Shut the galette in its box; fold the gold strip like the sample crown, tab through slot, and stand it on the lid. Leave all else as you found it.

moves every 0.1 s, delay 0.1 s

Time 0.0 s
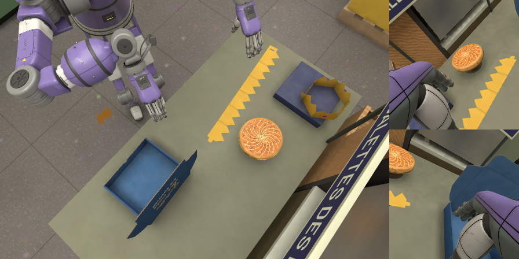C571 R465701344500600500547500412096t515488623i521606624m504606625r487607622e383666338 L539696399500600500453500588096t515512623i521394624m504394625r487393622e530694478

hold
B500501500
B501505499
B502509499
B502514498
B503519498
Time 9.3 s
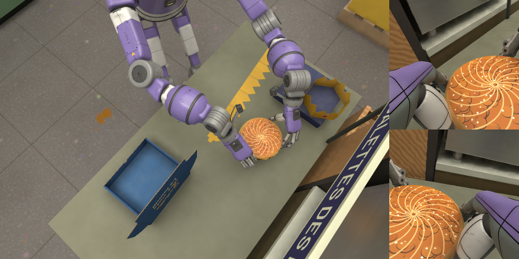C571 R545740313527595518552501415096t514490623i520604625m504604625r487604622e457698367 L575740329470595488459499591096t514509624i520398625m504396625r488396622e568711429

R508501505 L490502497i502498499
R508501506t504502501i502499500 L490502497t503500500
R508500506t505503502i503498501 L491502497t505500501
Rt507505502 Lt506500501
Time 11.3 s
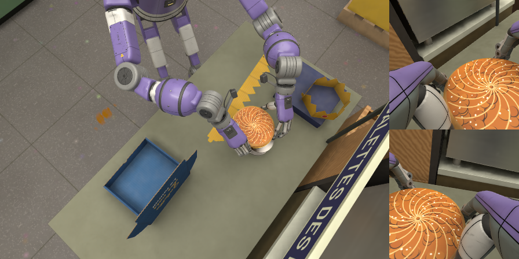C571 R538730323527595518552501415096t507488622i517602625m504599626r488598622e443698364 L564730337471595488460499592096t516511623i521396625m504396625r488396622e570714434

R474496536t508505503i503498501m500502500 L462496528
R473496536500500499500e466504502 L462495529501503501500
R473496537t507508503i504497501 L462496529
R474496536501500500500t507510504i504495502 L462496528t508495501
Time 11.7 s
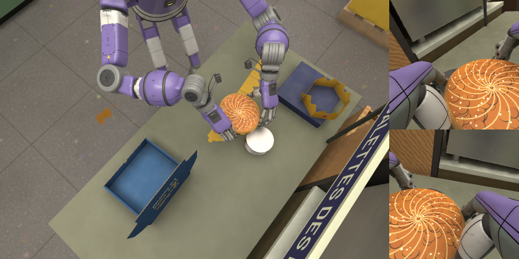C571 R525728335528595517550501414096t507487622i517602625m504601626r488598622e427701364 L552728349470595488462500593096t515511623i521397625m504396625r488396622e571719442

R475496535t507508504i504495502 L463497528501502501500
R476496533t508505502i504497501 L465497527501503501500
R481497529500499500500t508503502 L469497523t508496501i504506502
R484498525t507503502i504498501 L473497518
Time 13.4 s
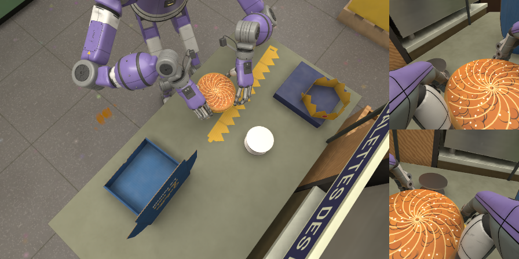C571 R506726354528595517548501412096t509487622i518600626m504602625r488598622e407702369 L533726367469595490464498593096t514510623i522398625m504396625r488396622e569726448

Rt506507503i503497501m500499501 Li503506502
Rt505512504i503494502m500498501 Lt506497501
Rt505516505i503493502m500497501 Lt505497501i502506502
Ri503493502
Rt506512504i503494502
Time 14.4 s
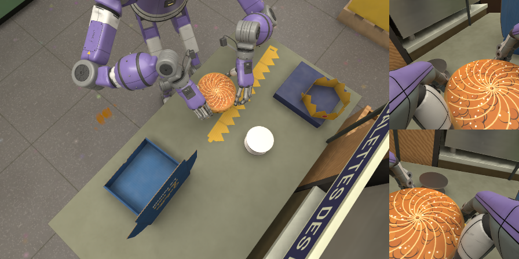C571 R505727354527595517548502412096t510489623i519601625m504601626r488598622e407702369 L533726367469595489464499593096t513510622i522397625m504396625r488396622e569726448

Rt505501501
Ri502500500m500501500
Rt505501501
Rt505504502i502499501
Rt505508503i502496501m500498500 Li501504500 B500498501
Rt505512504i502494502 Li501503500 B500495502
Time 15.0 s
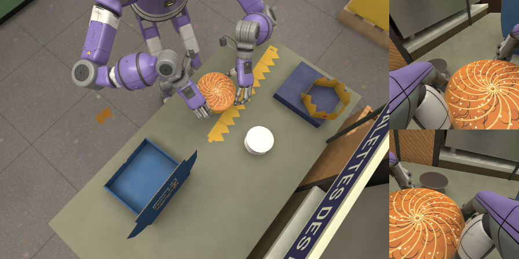C571 R505727354527595517548502412096t509488622i519602625m504603625r488598622e407702369 L533726367469595489463499593096t513511622i522398625m504396625r488396622e569726448

Rt505514504i502492502m500497500 Li501502500 B500492504
Rt506510503i502494501m500499500 Li502501500 B500490504
Rt506507502i502495501 Li502500499 B499488505
Rt506504501i502497501m500502500 Li502500499 B499485506
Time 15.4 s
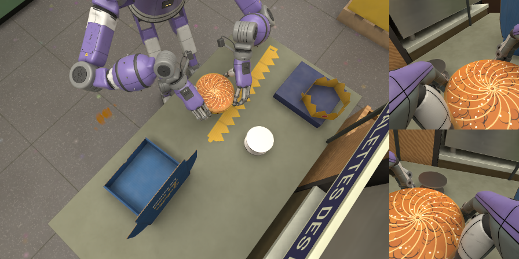C571 R503727353527595517549502413095t509491623i519601625m504600625r488598622e405702367 L531726366470595488462499593096t513511622i521397625m504396625r488396622e567726448

Rt506502501i502498501 Li502500499 B499483507
Rt506501501i502498501 Li502499499 B500481508
Rt506500501i502498501m500501500 Li502499499 B500480509
Li502498499 B500477510
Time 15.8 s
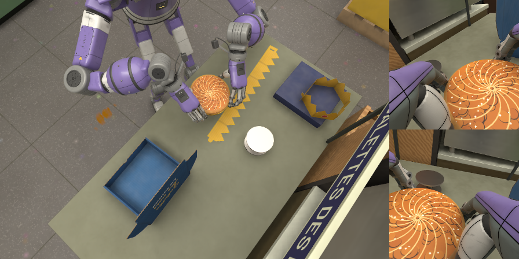C571 R499726351527595518551502414096t509489623i519602625m504602625r488598622e401702363 L526726365470595488460499592096t513511622i521396625m504396625r488396622e561726447

Ri502498500 B499475510
R501499501500500499500t506504502i502497501 B499474510
Rt506510503i502494501m500498500 Li503498498 B499472511
Rt506515504i501491502m500497500 B499470513
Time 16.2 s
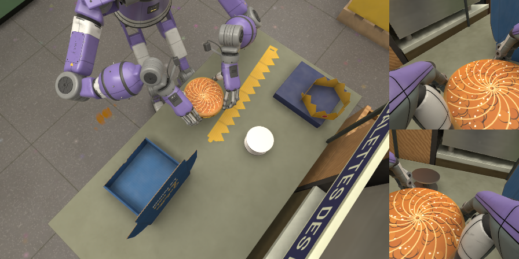C571 R493727348527595519553502415096t509488622i519602625m504602625r488598622e395702357 L520726363470595487458499591096t513510622i521395624m504396625r488396622e552726446

Ri501492502 Li503498499 B499469513
Rt506511503i502491501m500496500r500497500 B499467514
Rt506508503i502492501m500498500r500496500 B500465515
R502498502t506506502i502494501 Li502498499 B500465515
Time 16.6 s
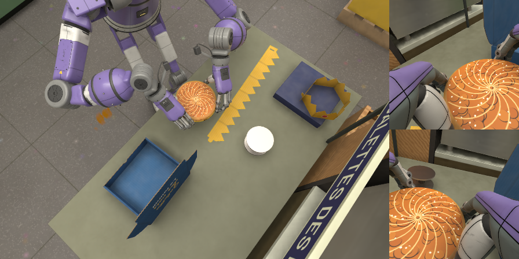C571 R486727344526595520556502417094t509491623i519601625m504598625r488596622e388702350 L512726359471595486454499589096t513510622i522394624m504396625r488396622e542726444

Rt506505502m500501500 B499463515
Rt506504502i502496501 B499462516
B499461516
Rt506504502m500501500 B499459517
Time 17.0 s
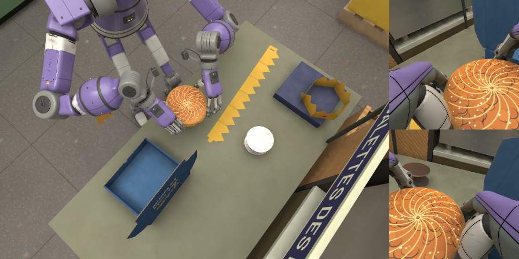C571 R478726339525595521560502420096t509489623i519601625m504599625r488594622e380702340 L503726355471595484450499587096t513510622i522394624m504396625r488396622e529726441

R502499501t506504502 B499459517
B499459518
Rt506504502i502496501 Li501499499 B499459517
Lt506496501i501499499 B499458517
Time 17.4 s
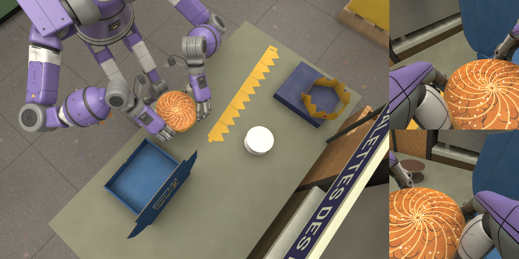C571 R469727332524595522564502423096t509489623i519601625m504599625r488594622e371702329 L494726350472595483446499584096t513510622i522394624m504396625r488396622e515726438

Li501498499 B499458517
B499457518
Ri502497501 B500457518
Rt506503502 Li502499499 B500457518
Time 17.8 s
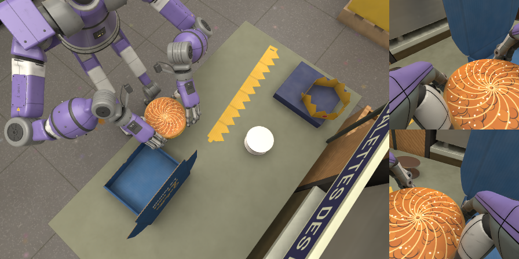C571 R460727326523595523568502427096t509489623i519601625m504599625r488594622e362702317 L484726345473594482442499581096t513509622i521394624m504396625r488396622e501726433

Li502499499 B499458517
Rm500501500 Li502499499 B499458518
Li502499499 B499459518
Li502499499 B499460517
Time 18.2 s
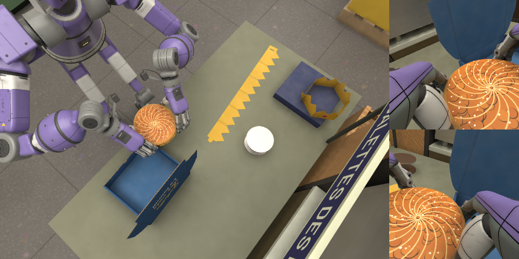C571 R452726318522595524572502430096t509489623i520601625m504600625r488594622e354702304 L474726338474595480438499578096t513509622i521394624m504396625r488396622e487726427

Li502499499 B499460516
Li502499499 B499460516
Lt507496501i502499499 B499461516
Li502499499 B499462516
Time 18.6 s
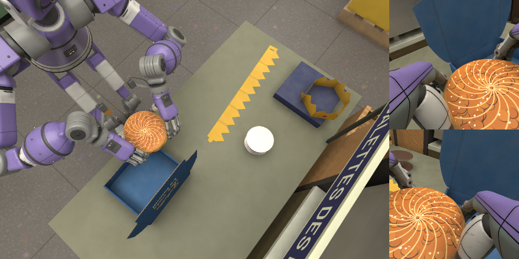C571 R444727311520595525575502434096t509489623i520601625m504600625r488594622e348702292 L466726332475595479434499575096t513509622i521394624m504396625r488396622e474726421

Li502499499 B499463516
Li502499499 B499465515
Li502499499 B500466514
Li502499499 B500467514
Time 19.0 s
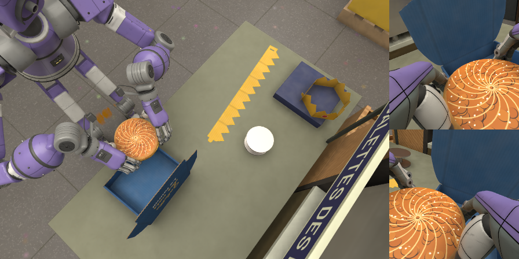C571 R438727304519595526578502437096t509489623i520601625m504600625r488594622e342702281 L458726326476595478431499572096t513509622i521394624m504396625r488396622e462726416

Li502499499 B499469513
Li502499499 B499471512
Li502499499 B499472511
Li502499499 B499474511
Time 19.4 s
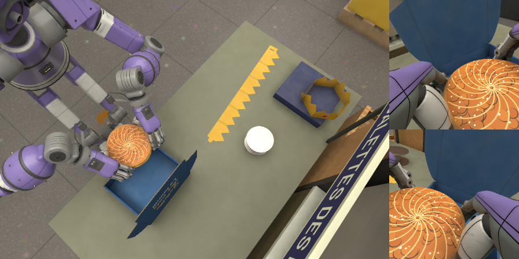C571 R432727298518595527580502440096t509489623i520601625m504600625r488594622e337702271 L452726320477595477428499570096t513509622i521394624m504396625r488396622e453726410

Li502499499 B499476510
Li502499499 B500478509
Li502499499 B500480508
Li502500499 B500482508
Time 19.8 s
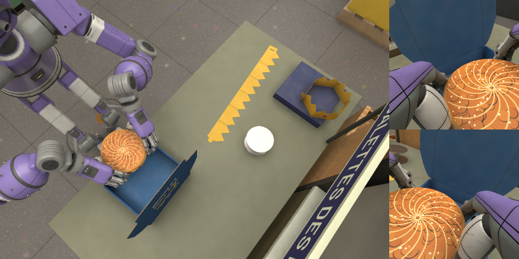C571 R428727293518595527582502442096t509489623i520601625m504600625r488594622e334702263 L447726316477595476426499568096t513509622i521394624m504396625r488396622e445726405

B499484507
B499486506
B499488505
B500491504
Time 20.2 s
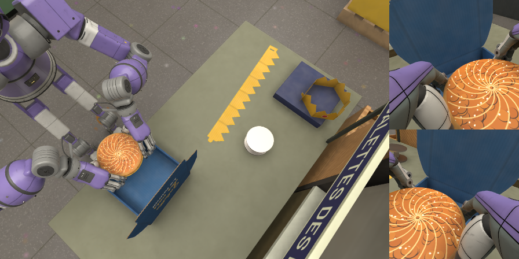C571 R426727289517595528583502444096t509489623i520601625m504600625r488594622e332702258 L444726313478595476425499566096t513509622i521394624m504396625r488396622e440726402

B500493503
B500495502
hold
hold
